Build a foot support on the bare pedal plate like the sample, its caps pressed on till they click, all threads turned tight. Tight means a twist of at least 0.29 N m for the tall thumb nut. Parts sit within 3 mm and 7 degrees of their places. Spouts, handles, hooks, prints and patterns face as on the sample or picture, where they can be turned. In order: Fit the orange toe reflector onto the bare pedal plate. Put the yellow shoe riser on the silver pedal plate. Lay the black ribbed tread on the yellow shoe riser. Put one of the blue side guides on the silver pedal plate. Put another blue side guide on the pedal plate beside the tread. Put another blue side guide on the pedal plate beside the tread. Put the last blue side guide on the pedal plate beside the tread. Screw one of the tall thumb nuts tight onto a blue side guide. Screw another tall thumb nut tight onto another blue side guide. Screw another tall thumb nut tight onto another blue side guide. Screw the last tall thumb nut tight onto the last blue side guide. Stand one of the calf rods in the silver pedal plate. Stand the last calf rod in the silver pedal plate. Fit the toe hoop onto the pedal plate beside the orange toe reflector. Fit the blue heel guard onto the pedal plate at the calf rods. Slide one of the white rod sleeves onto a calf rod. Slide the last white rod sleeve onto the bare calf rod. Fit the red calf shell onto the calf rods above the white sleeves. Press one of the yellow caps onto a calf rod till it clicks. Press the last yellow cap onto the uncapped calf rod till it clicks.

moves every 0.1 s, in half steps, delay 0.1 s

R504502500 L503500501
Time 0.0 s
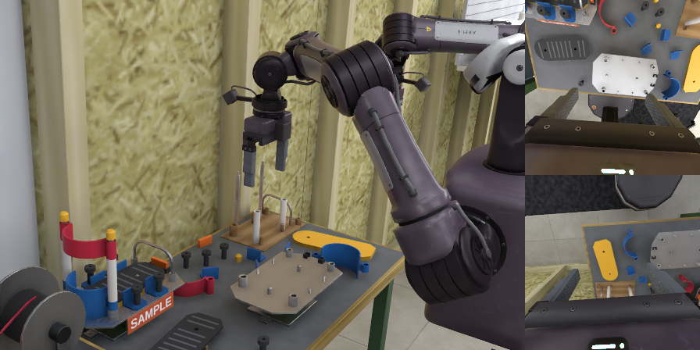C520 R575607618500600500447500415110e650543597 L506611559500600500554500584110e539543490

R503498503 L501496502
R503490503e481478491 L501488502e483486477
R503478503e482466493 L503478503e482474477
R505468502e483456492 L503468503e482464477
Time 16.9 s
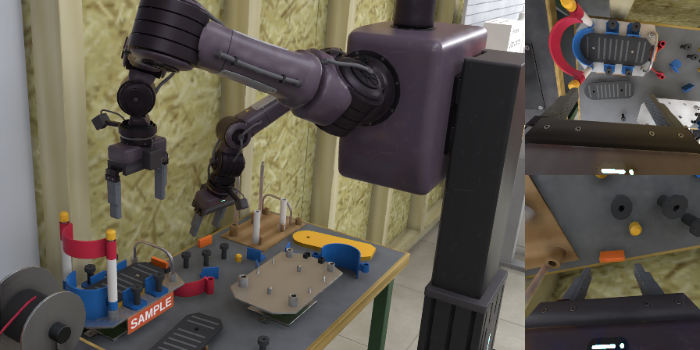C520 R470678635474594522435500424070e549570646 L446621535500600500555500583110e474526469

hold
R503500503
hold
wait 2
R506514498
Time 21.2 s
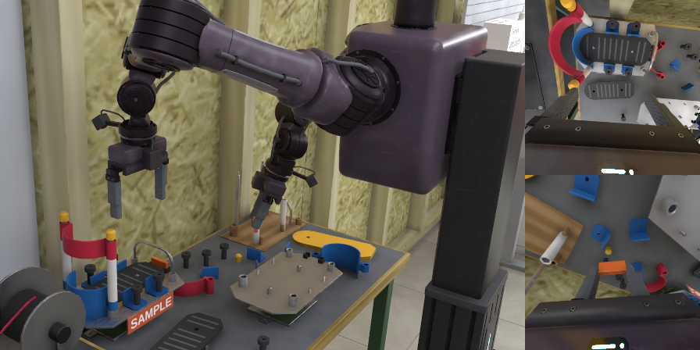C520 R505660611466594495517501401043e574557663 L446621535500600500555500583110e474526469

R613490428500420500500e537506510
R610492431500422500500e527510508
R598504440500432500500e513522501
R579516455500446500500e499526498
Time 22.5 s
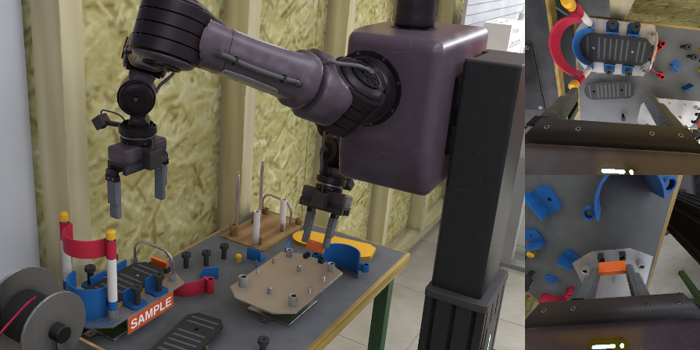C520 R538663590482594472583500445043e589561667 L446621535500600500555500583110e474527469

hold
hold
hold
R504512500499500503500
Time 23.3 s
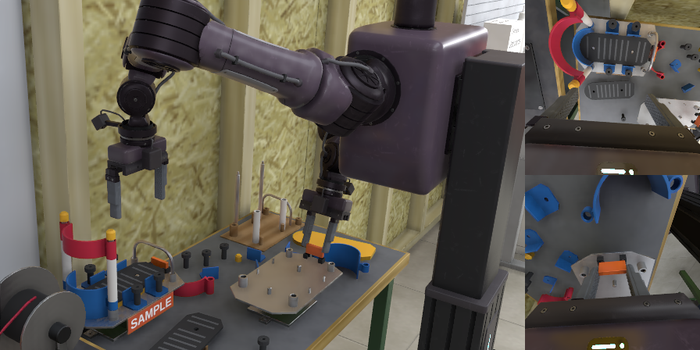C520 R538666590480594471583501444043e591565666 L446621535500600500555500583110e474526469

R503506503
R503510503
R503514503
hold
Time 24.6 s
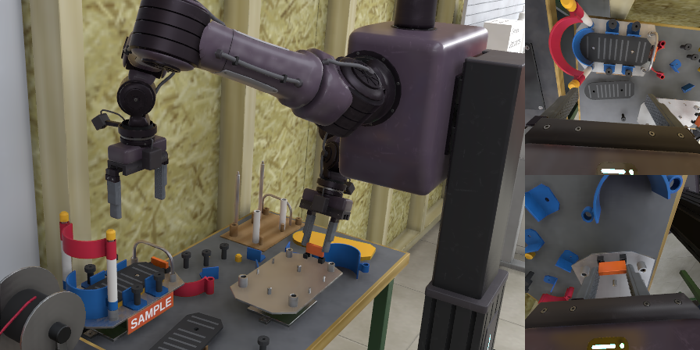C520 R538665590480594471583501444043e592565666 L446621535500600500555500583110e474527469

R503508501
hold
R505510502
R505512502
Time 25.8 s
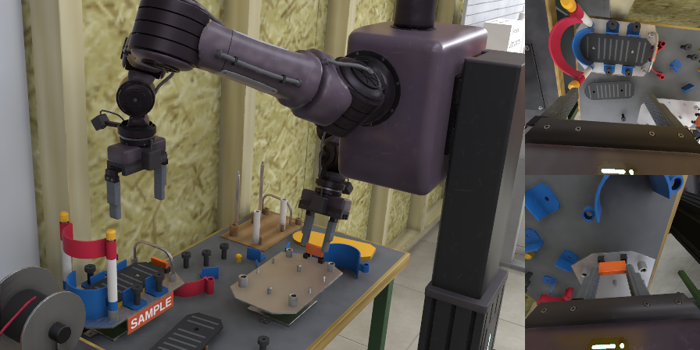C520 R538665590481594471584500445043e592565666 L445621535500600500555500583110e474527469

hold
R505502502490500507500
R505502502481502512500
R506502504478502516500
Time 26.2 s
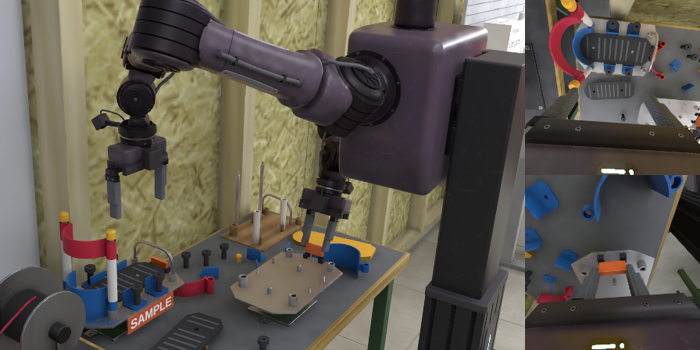C520 R538665589480593468584499445043e595565667 L445621535500600500555500583110e474527469

R508502503480500515500
R506502504489500509500
R503504501
R503508501e478514499
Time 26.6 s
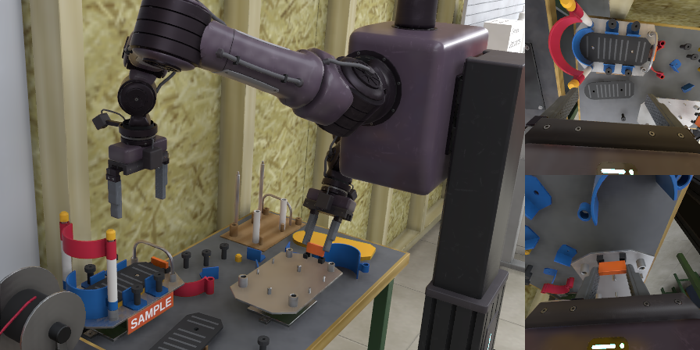C520 R539665590471585457583500444043e606565666 L446620535500600500555500583110e474527469

R503512501
R505512502
hold
R506504504
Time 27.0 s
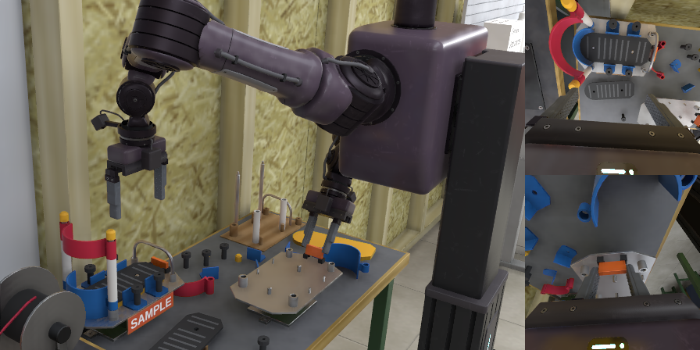C520 R538666590471585457583500444043e607567666 L446621535500600500555500583110e474526469

R507506506504500498500
R506504504
hold
R506504504506500498500
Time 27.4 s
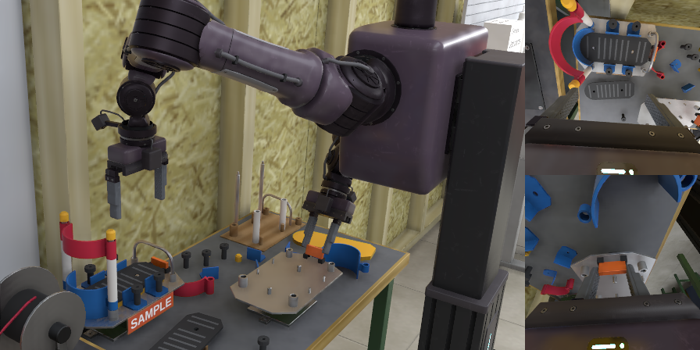C520 R538667590471586457583500444043e607567666 L446621535500600500555500583110e474526469

R506504504508500494500
R505506502510500493500
R505506502510500493500
R505506502509500492500
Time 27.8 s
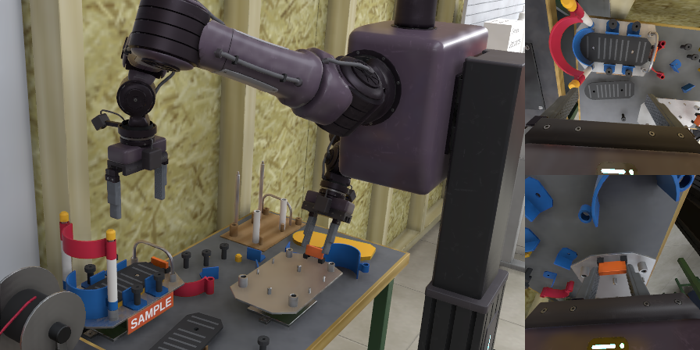C520 R538667590474589462583500444043e603567666 L446621535500600500555500583110e473526470

R505506502509500492500
R505506502510500493500
R505506502510500493500
hold
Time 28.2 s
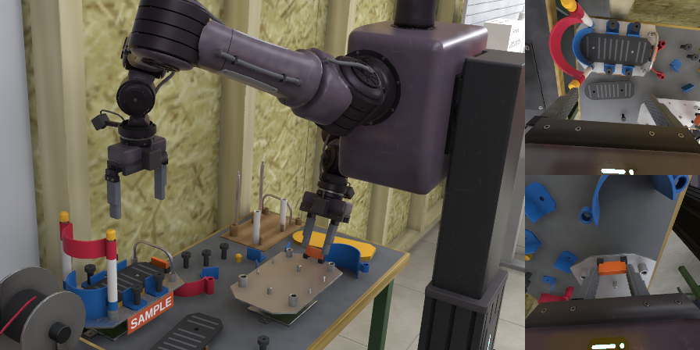C520 R538667590479592468583500444043e597568666 L446621535500600500555500583110e473526470

R505504502
hold
hold
R505508502
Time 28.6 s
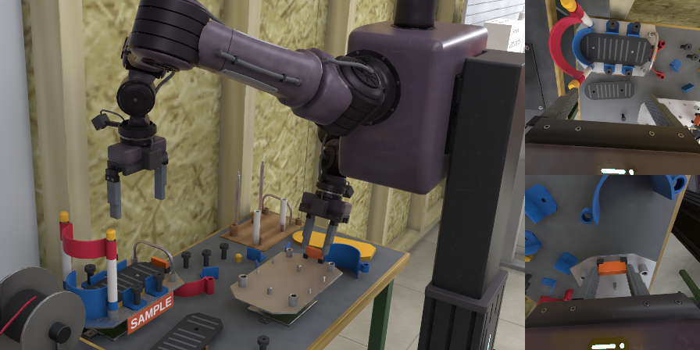C520 R538667590480593470583500444043e594568666 L446621535500600500555500583110e474526470

R505514502500500500510
hold
hold
hold
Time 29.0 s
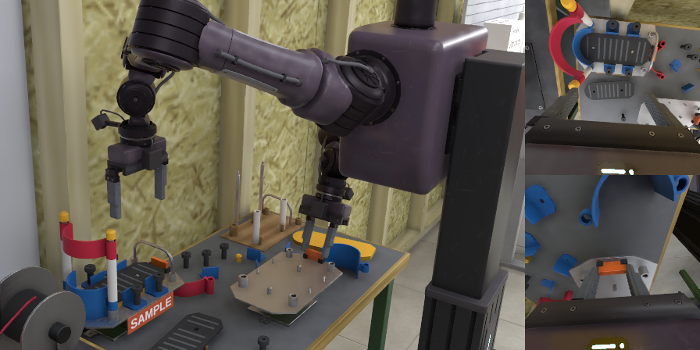C520 R538669590480593470583500444043e594569666 L446621535500600500555500583110e474526470

hold
R502502499
hold
hold
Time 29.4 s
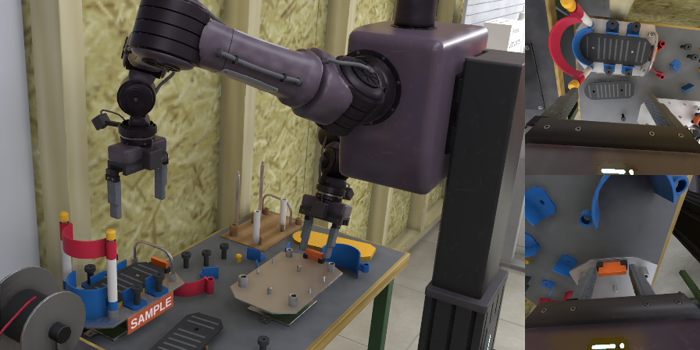C520 R538669590480594471583500444053e594569666 L446621535500600500555500583110e474526469

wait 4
R504502500
hold
hold
R505490502
R506474504500502500500
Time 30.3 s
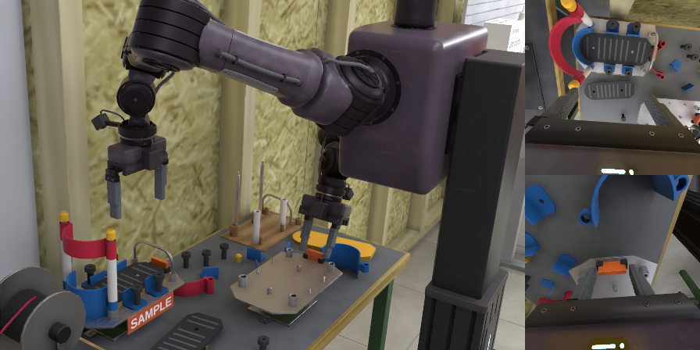C520 R538669589480594471583500444053e594569666 L446621535500600500555500583110e474526469

R508462514502508499500
R512456528506518498540
R519472550508538494540
R527496573509554490540e520484502
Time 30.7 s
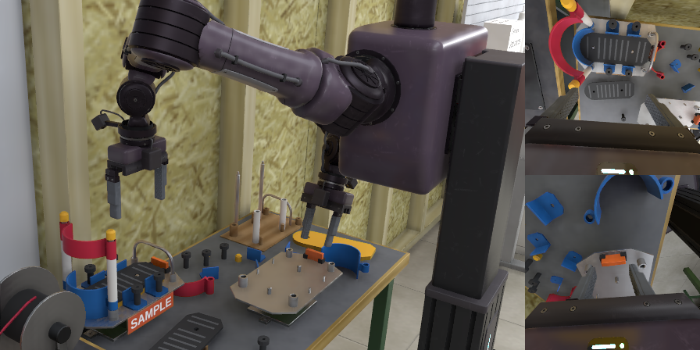C520 R539660594479595475577500436053e601564667 L446621535500600500555500583110e474526469

R537516595509570485540e524488501
R543528610509580481537e522494499
R546534613508584479500e511498500
R545536611506586478500e499498503
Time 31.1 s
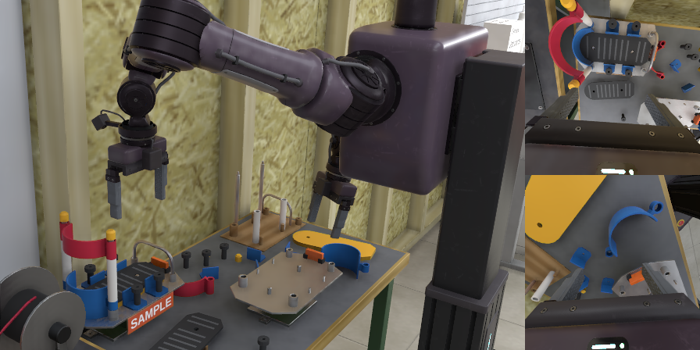C520 R545662612481598491539499408102e611561666 L446621535500600500555500583110e474527469

R546538607501582478500e490502502
R541542596498576481500e485504504
R533554573496558486500
R524562546496538491500
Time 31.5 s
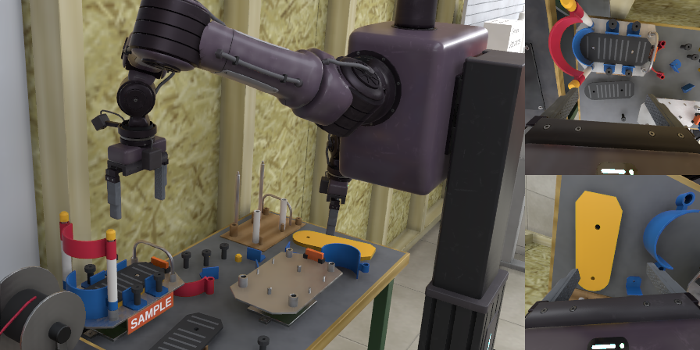C520 R554670635495600501477500403110e616561665 L446621535500600500555500583110e474527469

R514554522498520494500
R506538508
R503520503
R504508500
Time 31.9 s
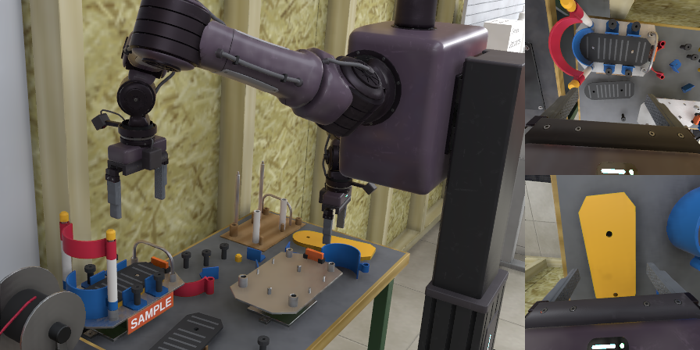C520 R556681642500600499459499409110e613564666 L446621535500600500555500583110e474527469

hold
hold
R503516501
R503528501502500499500
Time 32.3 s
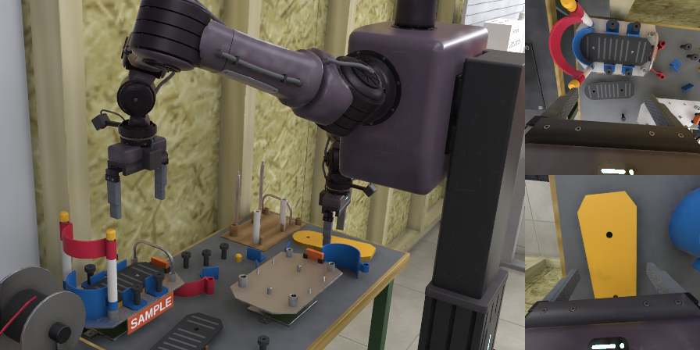C520 R557682642500600499460500409110e613564666 L446621535500600500555500583110e474527469

R504532500
R503528501501500502500
R503516501
R504506500
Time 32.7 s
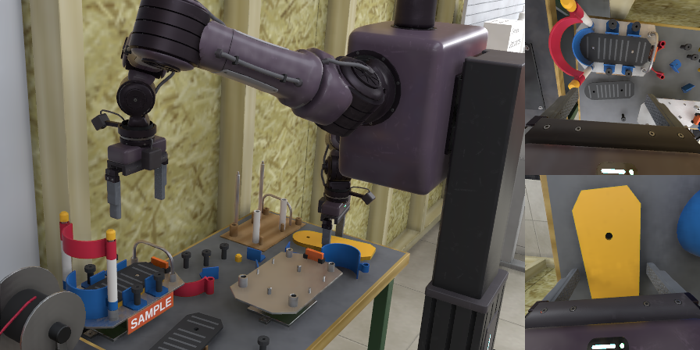C520 R556688642500600500459500409110e610567666 L445621535500600500555500583110e474527469

hold
R503502501500500500460
R503502501500500500460
R503502501500500500460
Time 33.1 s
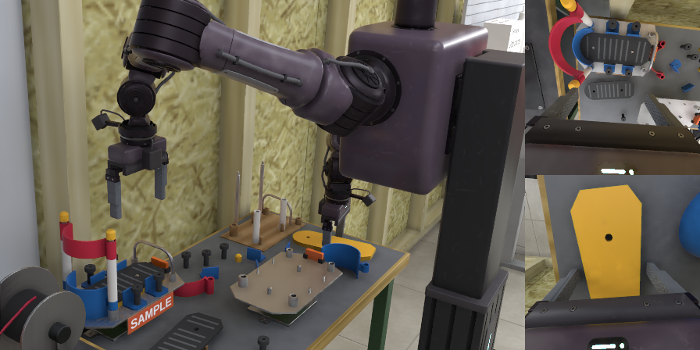C520 R556688641500600500459500409110e610567666 L446621535500600500555500583110e474527469

hold
hold
R503502501500500500460
R503502501500500500460
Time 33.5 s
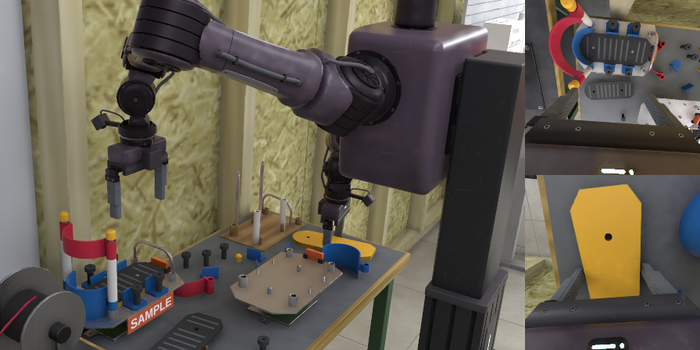C520 R556688641500600500459500409087e610567666 L446621535500600500555500583110e474527469

R503502501500500500490
R505502502500500500490
R505502502500500500490
hold
hold
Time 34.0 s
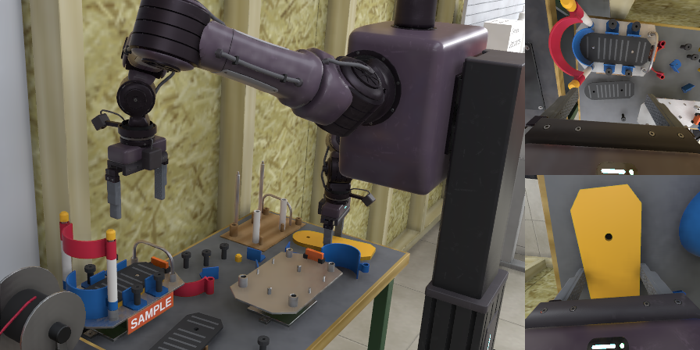C520 R557688642500600501459501409085e610567666 L446621535500600500555500583110e474527469

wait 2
R503488501
R502468499
R501436497e500476504
R502412495500496500500e507464506
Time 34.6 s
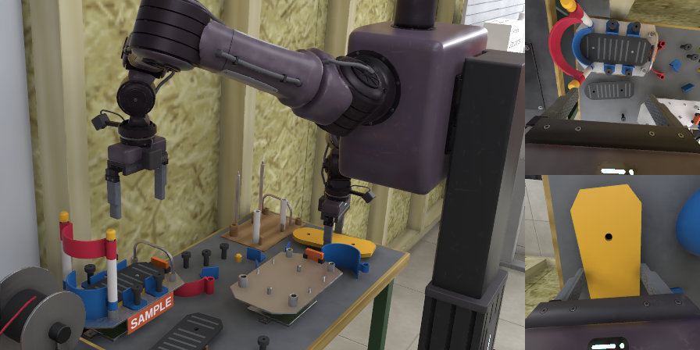C520 R556685642500600501459501409085e611566666 L446621535500600500555500583110e474527469

R492408477500486500500
R482424453500476500500
R467450427500462500500
R455474406499448498500
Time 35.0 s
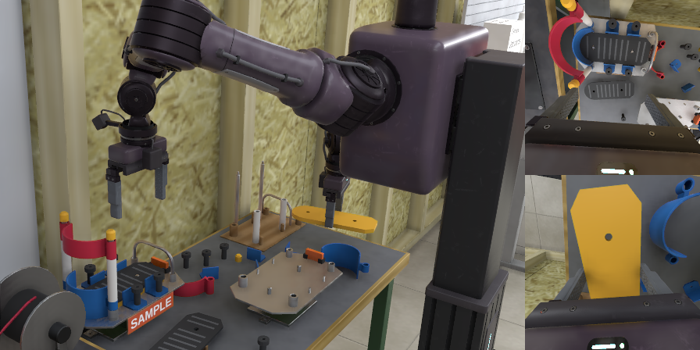C520 R554666636500600501469501405085e615560666 L446621535500600500555500583110e474527469

R452488392499442498500e341518505
R449496387498442501500e331518487
R450496389498442501500e332520468
R450496389500442500500e333520450
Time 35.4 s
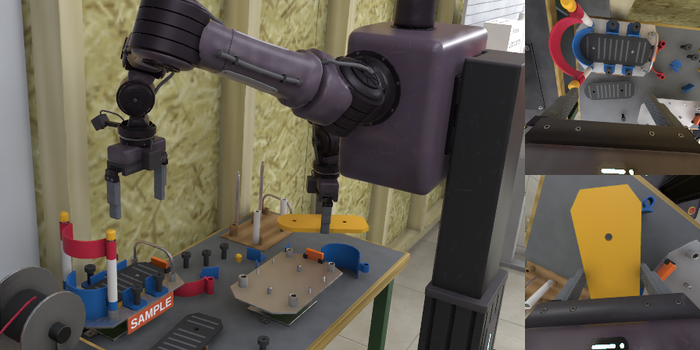C520 R543662613500600500510500400085e588562666 L445621535500600500555500583110e474527469

R451496386498442501500e337508430
R451496386498442501500e343488413
R449496387501440502500e360492401
R451498391501442502500e386504397
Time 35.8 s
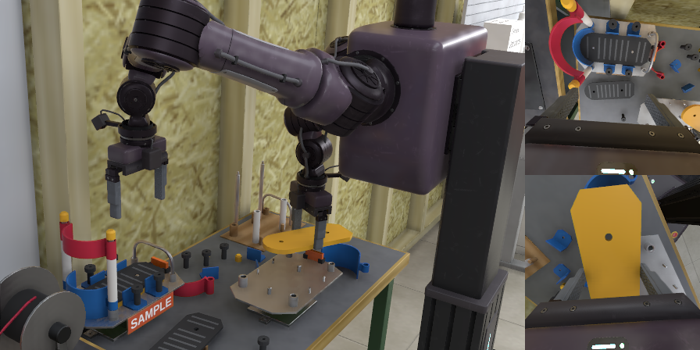C520 R532661588500600500552500414085e556563653 L446621535500600500555500583110e474526469

R458508403498450501500e413508404
R467518423498460501500e438514416
R480526454498476501500
R493526479498488501500
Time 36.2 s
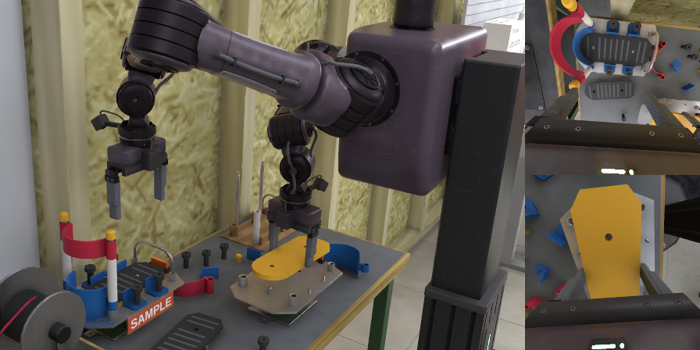C520 R522662567500600500580500440085e538565634 L445621535500600500555500583110e474527470

R500518496
hold
hold
hold
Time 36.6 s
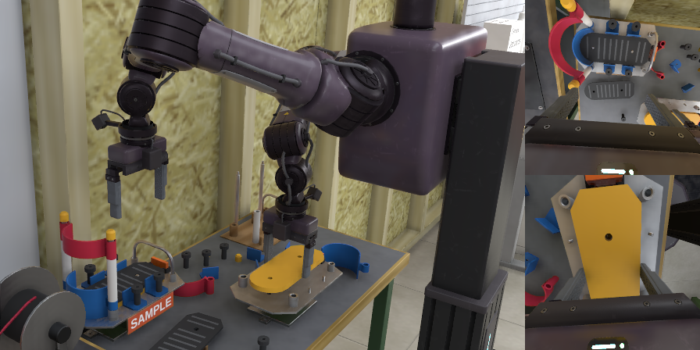C520 R521666564500600500583500445085e536567631 L446621535500600500555500583110e474526470

hold
hold
hold
R503500501
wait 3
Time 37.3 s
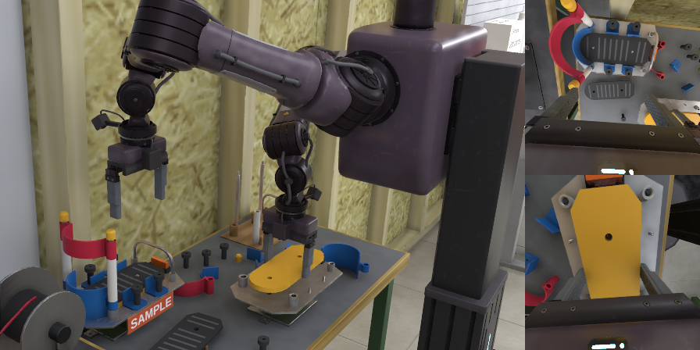C520 R521666564500600500583500444085e536567631 L446621535500600500555500583110e474526470

R504510500
R504520500502500499500
R504522500
R504516500
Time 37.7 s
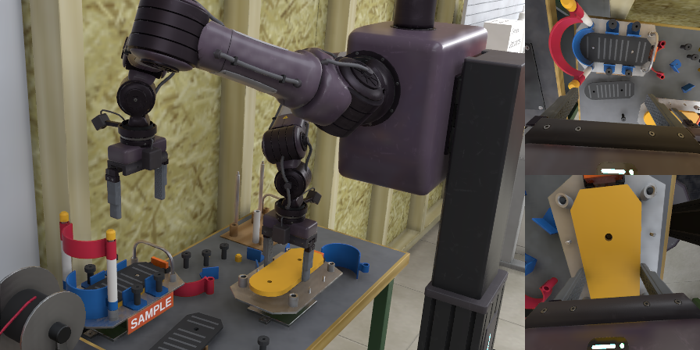C520 R521668564500600500583500444085e536568630 L446621535500600500555500583110e474526470

R504510500
hold
hold
hold
R503510501
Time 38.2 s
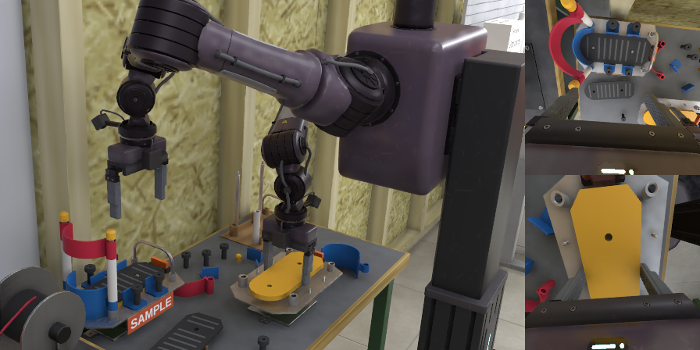C520 R521670564500600500583500444085e536570630 L446621535500600500555500583110e474526470

R503518501501500502510
R504514500
hold
hold
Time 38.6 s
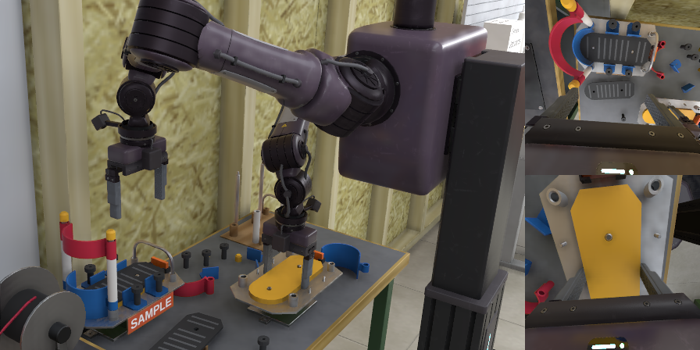C520 R521672564500600500583501444085e536571629 L446621535500600500555500583110e474526470

hold
hold
R503502501
hold
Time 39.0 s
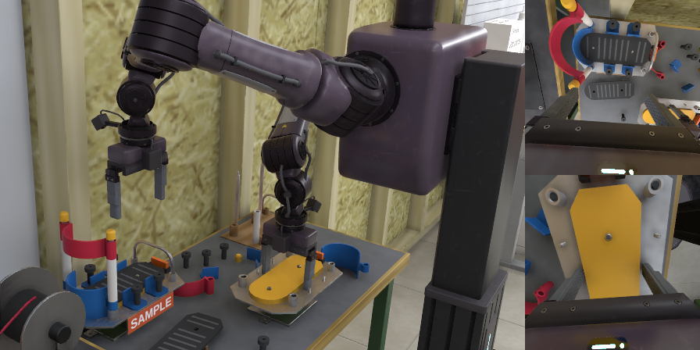C520 R521673563500600500583500444095e536571629 L446621535500600500555500583110e474526470

hold
R503486503 L510494498500508500500
R504470505500502500500 L515488494500518500500
R505452522500506500500 L528494484500540500500
R505442548500512500500 L539506475500562500500
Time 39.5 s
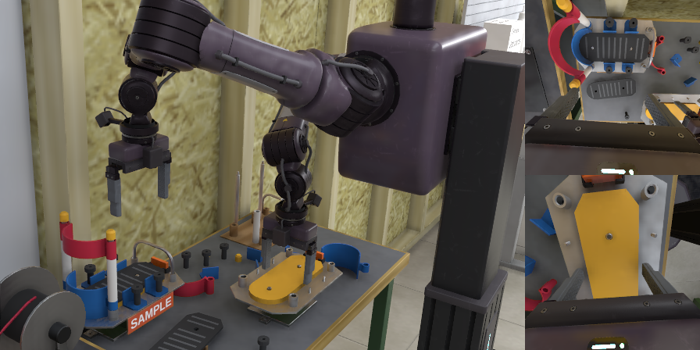C520 R521668564500600500582500443095e536570630 L447619534500600500564500577110e474526468

R506440576500520500500e533452557 L548518469500578500500
R508444599500526500500e545434564 L552526465500588500500e507534465
R508448610500528500500e555428563 L556530463498592501500e509538459
R507450612500530500500e567442560 L555534461498592501500e510546463
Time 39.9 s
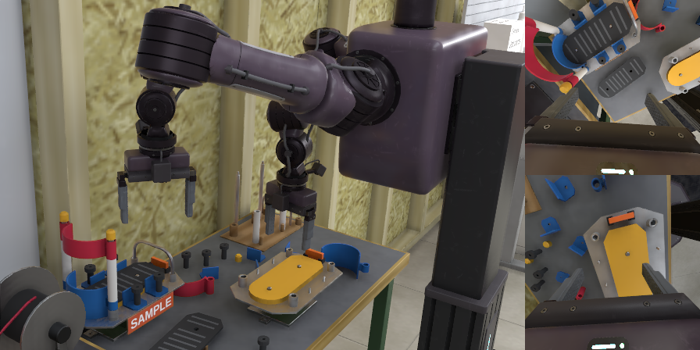C520 R521655582500600500572500431095e545558644 L457624527500600500596500526110e477530460

R507450612500530500500e573458554 L550542465500586500500e510552467
R508450614502530499500e576466546 L546558470500576500500e507552475
R508452616502530499500e573470534 L533578480500554500500e497550493
R508452614500530500500e568468525 L520592487500530500500e492548506
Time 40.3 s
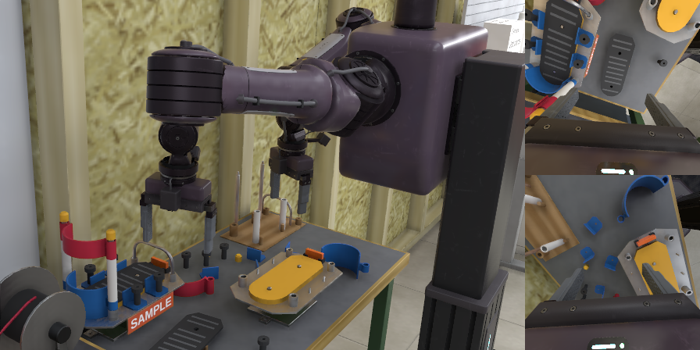C520 R522643607500600500554500416095e565547659 L467635520500600500594501466110e480541451

R508452616500530500500e558456512 L510598493500514500500e485546515
R508450614500530500500e548460505 L506598498e481544521
R508450614502530499500e537460499 L504598498e481546526
R510450613502530499500e524464494 L504596500e481540532
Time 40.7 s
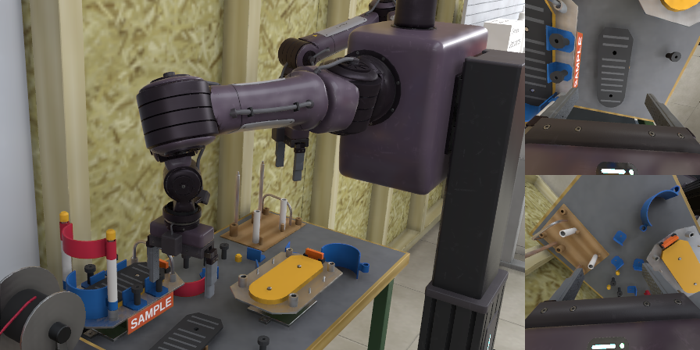C520 R522632632500600500534500406095e586539665 L468656518500600500590500457110e478551453

R508454605502528499500e511476495 L504594500e479534537
R508460590500524500500e498486496 L504588500e481540537
R506474565500516500500 L504568500e488536527
R507484541502510499500 L504542500
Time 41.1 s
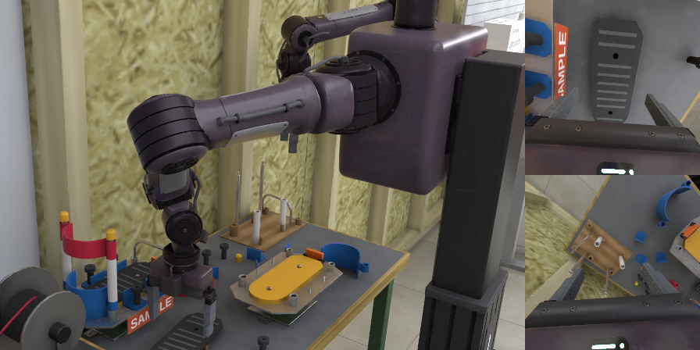C520 R523622653500600500515500401095e597534665 L468676518500600500590500457110e474559459

R506492519 L504520498
hold
hold
L503498501
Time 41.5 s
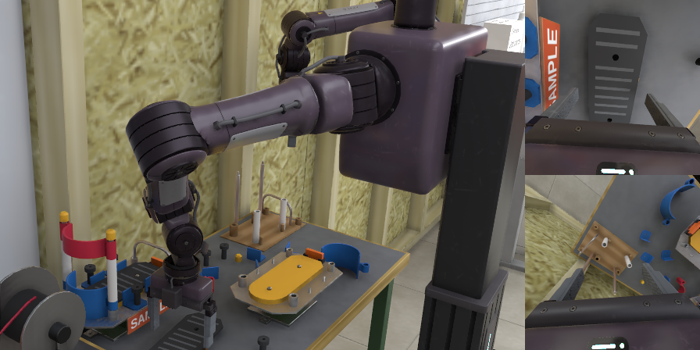C520 R523620657500600501512501401095e598533665 L468680518500600500590500457110e473562461

hold
hold
hold
R505502502
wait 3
L505512502
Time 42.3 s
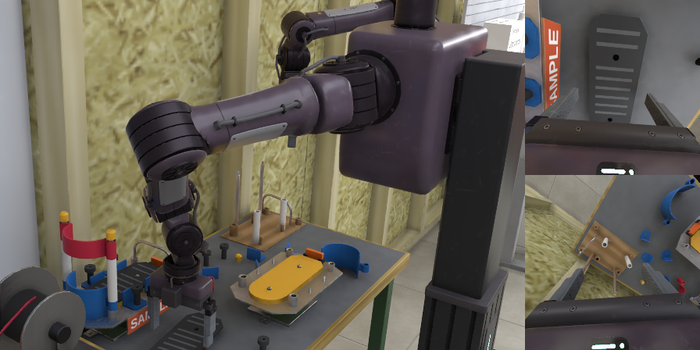C520 R523621657500600501512501401095e598533665 L468680518500600500590500457110e473562460

L506522504
L506526504
L505524502498500501500
hold
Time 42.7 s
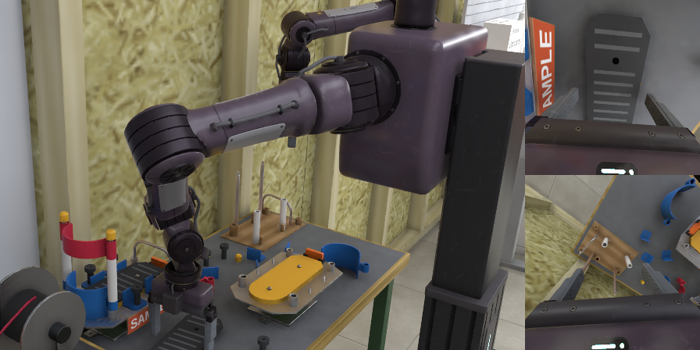C520 R523621657500600501512501401095e598533665 L469685519500600500590500457110e472564463

L504504500
L504500500500500500460
L504500500500500500460
L503500501500500500460
L502500499500500500460
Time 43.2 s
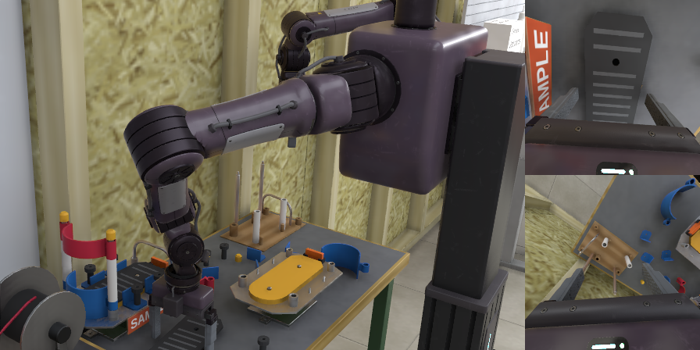C520 R523621657500600501512501401095e598533665 L469686519500600500590500457109e472564464

L504500498500500500460
L504500500500500500490
L504500500500500500490
L504500500500500500490
hold
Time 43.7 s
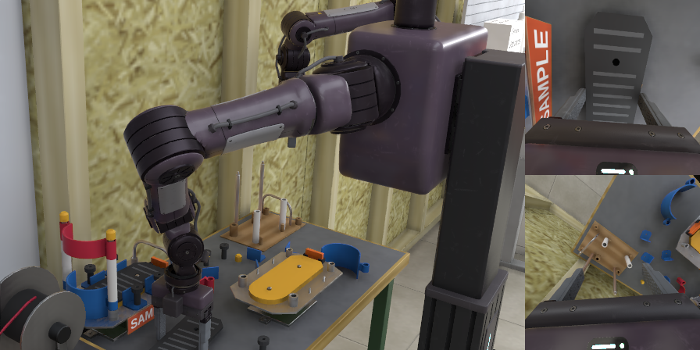C520 R523621657500600501512501401095e598533665 L469686519500600500590500457086e472564464

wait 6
L504500498
hold
hold
hold
L502484499
L504464500
L509434505
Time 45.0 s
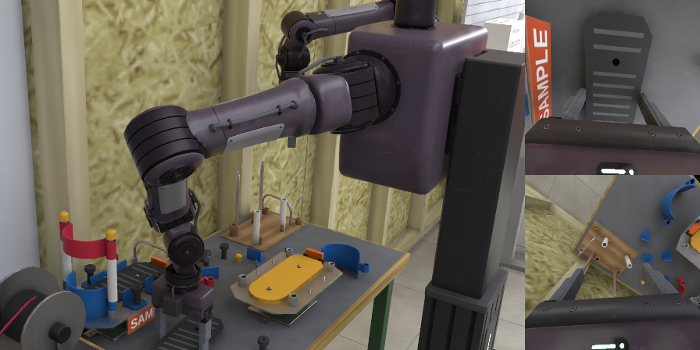C520 R523621657500600501512501401095e598533665 L469684519500600500590500457086e472564463

L519410514
L543414534500504500500
L567434554498506501500e475486539
L585460572498506501500e461498576
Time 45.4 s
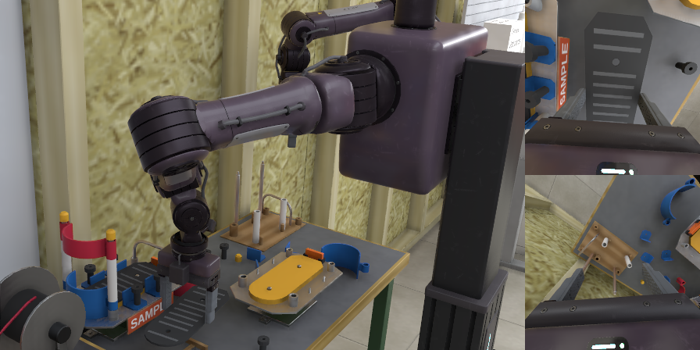C520 R523621657500600501512501401095e598533665 L473668522500600501590500456086e474559459

L598480582499508498500e459510602
L604492584499508498500e465522615
L604494584500508500500e476524626
L606494585500508500500e487524632
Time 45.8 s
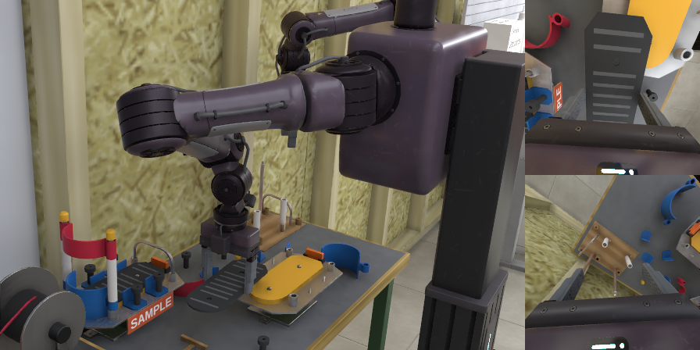C520 R523621657500600501512501401095e598534665 L492662539500600499587500451086e465561480

L605496583500508500500e501526630
L599504577500508500500e514516624
L585516566500506500500e522504608
L556524544502504499500e518506558
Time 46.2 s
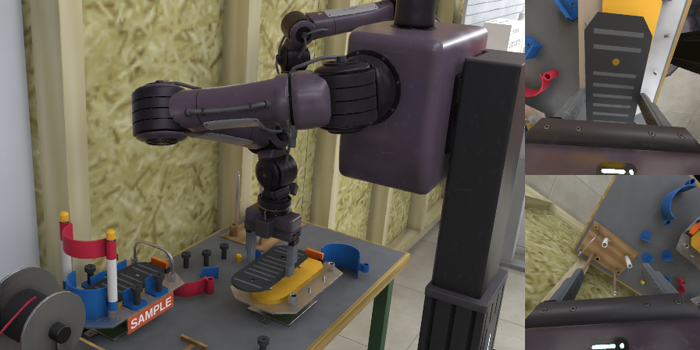C520 R523621657500600501512501401095e598533665 L514661557500600499584500446086e465566514

L528528520
L511518504
L504506498
hold
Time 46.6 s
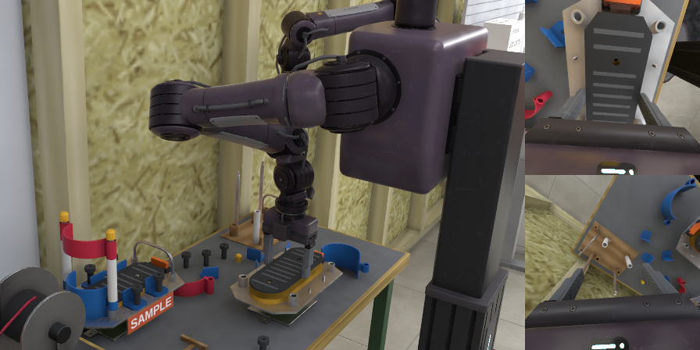C520 R523621657500600501512501401095e597533665 L521666563500600500583500445086e469569524

hold
L505500502
hold
hold
